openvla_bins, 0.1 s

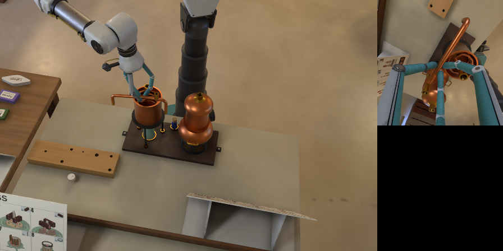R -170 -107 1352, 11 63 77, 17 -77 61, 14, tips 0 -14 199, 11 8 199, -11 8 199. Base. Camera 1365, 6 -61 -79

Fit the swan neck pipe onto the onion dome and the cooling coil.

143 117 126 128 128 128 0 128 128 128 128 128 128 128 128 128 128 128 128
